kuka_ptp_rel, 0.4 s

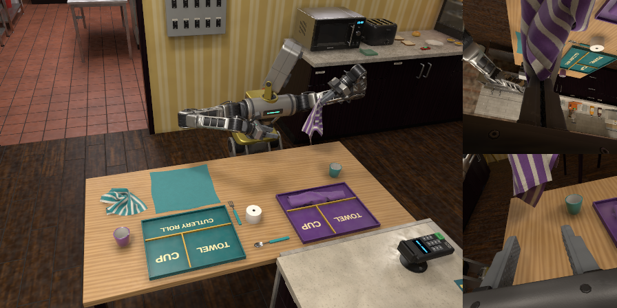R joints 117 70 -98 115 -20 54 -59, 368 -115 244, 0 94 -35, 100 1 2, 51. L joints 129 50 -81 86 149 -88 -32, 366 129 388, -2 -77 -64, 100 -2 0, 2. Torso joints 291. Base. Camera 1708 -798 1178, -77 27 -58, 30 95 4

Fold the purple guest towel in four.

R: PTP_REL {A1 -4.12, A2 0.28, A3 1.81, A4 2.47, A5 5.97, A6 -6.34, A7 -4.39}
R: GRIP(45.5)
L: GRIP(3.2)
